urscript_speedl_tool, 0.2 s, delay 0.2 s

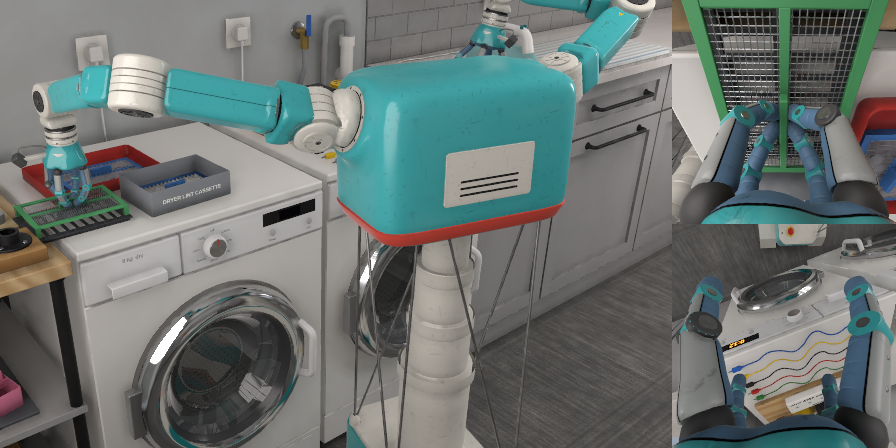R 351 462 1798, -19 98 -7, -91 -15 40, 126, tips 0 -72 124, 72 0 123, 0 72 123, -72 0 123. L -534 626 1411, -1 100 1, -99 -1 10, 11, tips 0 12 123, 12 0 123, 0 -12 123, -12 0 123. Base. Camera 674, 1 43 90, 100 -1 0

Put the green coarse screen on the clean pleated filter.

speedl(in_tool([0.000, 0.000, 0.000, 0.00, 0.00, 0.00]), a=5) # right
rq_move(0) # right
set_thumb([0.000, 0.000, 0.000]) # right
set_index([0.000, 0.000, 0.000]) # right
set_middle([0.000, 0.000, 0.000]) # right
set_ring([0.000, 0.000, 0.000]) # right
speedl(in_tool([-0.002, 0.001, -0.013, 0.00, 0.00, 0.00]), a=5) # left
rq_move(255) # left
set_thumb([0.000, 0.000, 0.000]) # left
set_index([0.000, 0.000, 0.000]) # left
set_middle([0.000, 0.000, 0.000]) # left
set_ring([0.000, 0.000, 0.000]) # left
set_base([0.000, 0.000, 0.00])
